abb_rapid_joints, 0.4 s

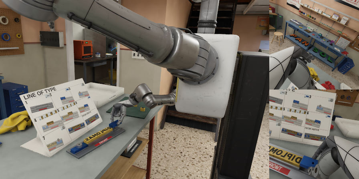R joints 8 41 -53 133 -4 -74 94, 469 -132 61, 12 42 -90, 96 -28 0, 13, tips 15 30 134, 16 71 135, 7 48 68, -11 46 60. L joints 97 72 -51 117 -107 78 -50, 582 101 588, 43 -70 -57, -80 -59 11, 104, tips 9 10 133, 25 -112 135, 6 -113 135, -11 -113 131. Torso joints 837. Base. Camera 59 791 542, 30 -91 -27, -94 -33 4
T_ROB_R: MoveAbsJ [8.3,41.1,-52.6,133.1,-4.3,-74.3,93.7], vmax, fine, tool0;
T_ROB_R: g_MoveTo 12.9;
T_ROB_R: Set_thumb [15.3,30.5,133.8];
T_ROB_R: Set_index [16.1,70.8,135.2];
T_ROB_R: Set_middle [7.4,48.4,68.1];
T_ROB_R: Set_ring [-10.7,46.1,60.3];
T_ROB_L: MoveAbsJ [96.7,71.5,-50.8,116.7,-107.3,78.3,-49.5], vmax, fine, tool0;
T_ROB_L: g_MoveTo 103.7;
T_ROB_L: Set_thumb [8.8,9.9,133.1];
T_ROB_L: Set_index [24.9,-112.5,134.8];
T_ROB_L: Set_middle [6.5,-112.5,135.3];
T_ROB_L: Set_ring [-11.4,-113.3,131.3];
Set_torso [836.7];
Set_base [0.0,0.0,0.0];

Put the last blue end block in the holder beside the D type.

T_ROB_R: MoveAbsJ [8.0,41.1,-52.6,132.8,-4.5,-73.6,93.7], vmax, fine, tool0;
T_ROB_R: g_MoveTo 0.0;
T_ROB_R: Set_thumb [17.2,51.0,127.8];
T_ROB_R: Set_index [19.1,52.2,129.2];
T_ROB_R: Set_middle [7.3,48.5,68.1];
T_ROB_R: Set_ring [-10.7,45.7,60.5];
